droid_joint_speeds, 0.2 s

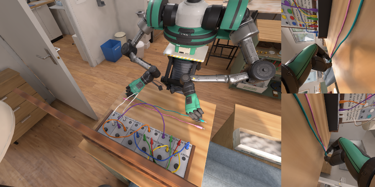R joints 31 37 -61 114 -18 -105 37, 441 -226 29, 5 -73 -68, 100 -1 8, 0, tips 14 36 124, 16 58 125, 7 44 64, -10 43 57, -22 41 52. L joints 50 40 -81 113 -3 -108 50, 444 210 29, 6 72 -69, -100 1 -8, 0, tips 14 -36 124, 16 -57 126, 7 -45 64, -10 -42 57, -22 -41 52. Torso joints 337. Base. Camera 877 145 635, -57 -37 -73, -46 88 -8

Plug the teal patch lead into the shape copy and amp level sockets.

[-0.11, 0.13, 0.38, 0.31, 0.38, 0.14, 0.15, 1.00, -0.001, 0.006, -0.002, 0.005, -0.004, -0.002, 0.000, -0.004, 0.006, 0.000, 0.000, 0.000, 0.000, 0.000, 0.000, -0.07, 0.22, 0.35, 0.31, 0.30, 0.20, 0.17, 1.00, 0.000, 0.000, 0.000, 0.000, 0.000, 0.000, 0.000, 0.004, 0.008, 0.001, 0.003, 0.008, 0.000, 0.004, 0.006, 0.000, 0.000, 0.000, 0.00]
